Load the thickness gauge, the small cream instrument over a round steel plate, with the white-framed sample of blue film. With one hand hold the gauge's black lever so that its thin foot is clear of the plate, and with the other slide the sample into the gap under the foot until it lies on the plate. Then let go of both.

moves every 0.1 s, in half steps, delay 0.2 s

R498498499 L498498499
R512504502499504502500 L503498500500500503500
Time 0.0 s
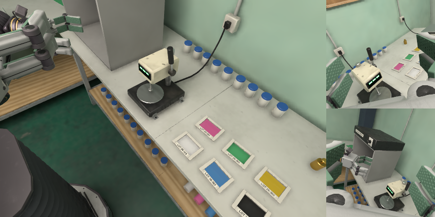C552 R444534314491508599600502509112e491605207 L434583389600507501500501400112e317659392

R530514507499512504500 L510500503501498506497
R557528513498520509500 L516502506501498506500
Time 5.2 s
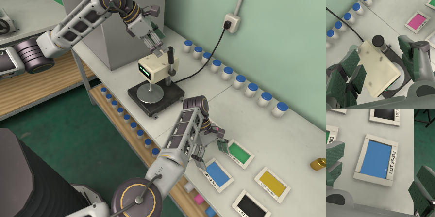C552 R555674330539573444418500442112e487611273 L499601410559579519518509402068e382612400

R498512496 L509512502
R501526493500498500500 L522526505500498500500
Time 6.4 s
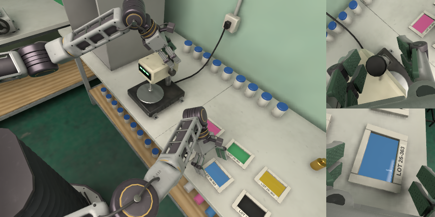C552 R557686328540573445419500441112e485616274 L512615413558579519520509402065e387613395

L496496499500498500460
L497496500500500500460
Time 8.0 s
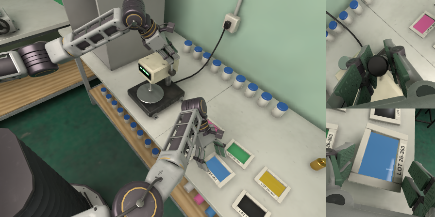C552 R555675330540573445419500441089e487611271 L512615413558579520521509403023e387613395

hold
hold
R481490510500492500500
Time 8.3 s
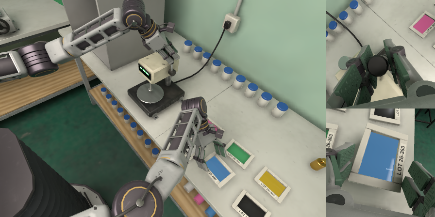C552 R555675330540573445419500441089e487611272 L512615413558579520521509403023e387613395

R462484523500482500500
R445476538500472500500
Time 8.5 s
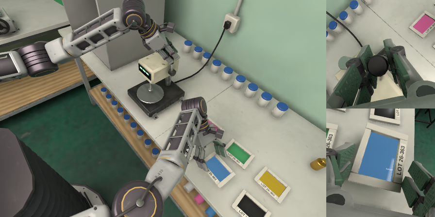C552 R554675330540573445419500441089e487611272 L512615413558579520521509403023e387613395

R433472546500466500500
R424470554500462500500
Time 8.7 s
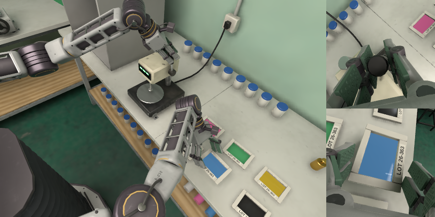C552 R550673333545573449425500434089e488611269 L512615413558579520521509403023e387613395

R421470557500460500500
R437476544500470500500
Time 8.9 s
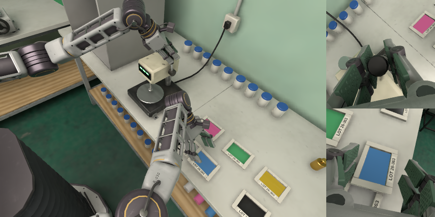C552 R545671337550573453431500427079e490610267 L512615413558579520521509403023e387613395

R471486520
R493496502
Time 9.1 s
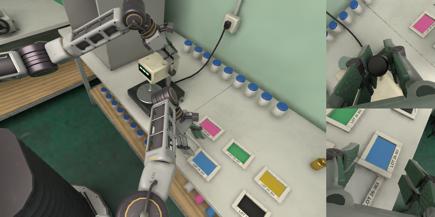C552 R536668343556573461443500418079e490609266 L512615413558579520521509403023e387613395

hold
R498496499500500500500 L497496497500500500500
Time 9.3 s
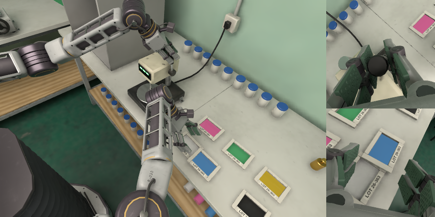C552 R533667346559573465448500415079e490608266 L512615413558579519521509403023e387613395

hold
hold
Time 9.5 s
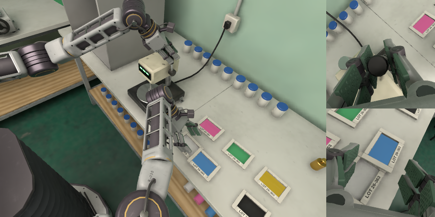C552 R533667346558573464448500415079e490608266 L512615413558579519521509403023e387613395

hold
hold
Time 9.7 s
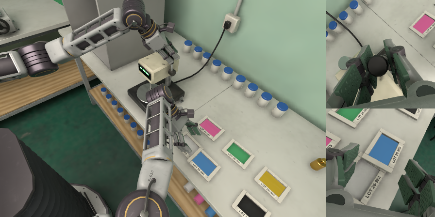C552 R533667346558573464448500415079e490608266 L512615413558579520521509403023e387613395

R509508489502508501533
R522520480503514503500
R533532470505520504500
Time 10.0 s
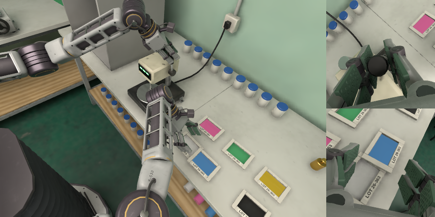C552 R533667346558573464448500415079e490608266 L512615413558579520521509403023e387613395

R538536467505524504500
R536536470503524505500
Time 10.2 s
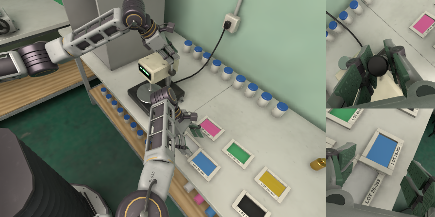C552 R536670343555574462442500418094e490609266 L512615413558579520521509403023e387613395

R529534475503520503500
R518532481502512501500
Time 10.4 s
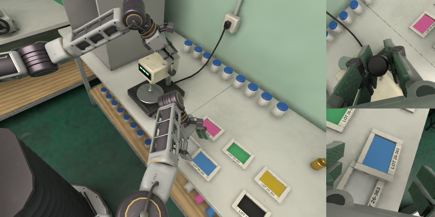C552 R540675340550576458435500424112e490611266 L512615413558579520521509403023e387613395

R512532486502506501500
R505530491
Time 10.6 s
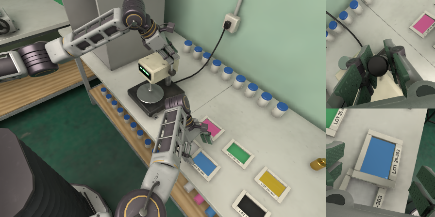C552 R543677338547577456431500428112e489613268 L512615413558579520521509403023e387613395

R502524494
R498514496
